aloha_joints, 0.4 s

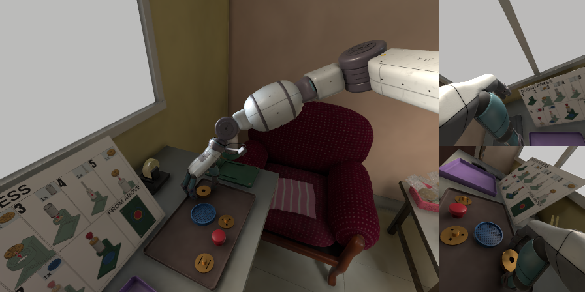R joints 103 83 -108 94 116 -32 -46, 619 -557 29, 0 0 -100, 80 59 0, 63, tips 21 16 153, 34 100 154, 9 100 155. L joints 118 20 -65 95 60 -103 64, 761 -54 503, 0 0 -100, -100 0 0, 119, tips 22 14 152, 30 -130 154, 6 -130 154. Torso joints 477. Camera 473 1 584, 12 -84 -53, -99 -14 -1
[2.053, 0.351, -1.141, 1.650, 1.040, -1.792, 1.120, 1.00, 0.022, 0.014, 0.152, 0.030, -0.130, 0.154, 0.006, -0.130, 0.154, 1.806, 1.457, -1.879, 1.634, 2.029, -0.550, -0.809, 0.53, 0.021, 0.016, 0.153, 0.034, 0.100, 0.154, 0.009, 0.100, 0.155, 0.477]

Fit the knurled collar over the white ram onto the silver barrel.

[2.052, 0.351, -1.142, 1.649, 1.040, -1.791, 1.120, 1.00, 0.022, 0.014, 0.152, 0.030, -0.130, 0.154, 0.006, -0.130, 0.154, 1.802, 1.455, -1.880, 1.632, 2.031, -0.547, -0.813, 0.47, 0.021, 0.023, 0.153, 0.034, 0.097, 0.154, 0.009, 0.097, 0.155, 0.477]
